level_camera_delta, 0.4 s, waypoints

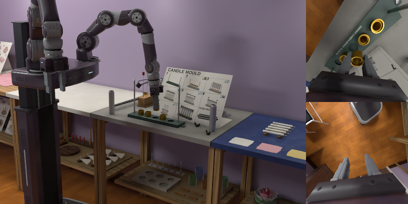R -372 335 1409, 0 100 1, 76 0 65, 47. L 26 568 2009, 12 99 2, 4 -3 100, 34. Base. Camera 649, 0 26 97, 100 -1 0

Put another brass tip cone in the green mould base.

R500500501 L495527486497504498490 B500500500
